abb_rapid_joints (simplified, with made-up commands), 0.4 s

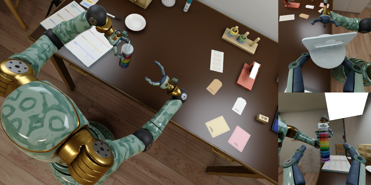R joints 40 14 -11 65 137 -96 11, 432 -73 211, -22 86 47, 97 25 0, 71, tips 0 -41 96, 0 41 97. L joints 57 31 -29 116 82 -91 78, 401 38 246, 17 -69 -71, -97 -26 1, 40, tips 0 28 97, 0 -24 97. Torso joints 318. Camera 82 -224 911, 33 16 -93, 68 -72 11
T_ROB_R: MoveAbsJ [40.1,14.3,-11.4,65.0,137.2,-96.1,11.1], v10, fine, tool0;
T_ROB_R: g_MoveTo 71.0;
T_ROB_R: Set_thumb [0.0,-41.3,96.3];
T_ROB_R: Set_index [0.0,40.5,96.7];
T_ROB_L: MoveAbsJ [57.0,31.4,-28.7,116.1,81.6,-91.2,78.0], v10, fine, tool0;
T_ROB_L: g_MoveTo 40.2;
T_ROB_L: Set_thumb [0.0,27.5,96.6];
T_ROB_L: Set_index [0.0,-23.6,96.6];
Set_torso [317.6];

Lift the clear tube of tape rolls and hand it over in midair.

Stop;
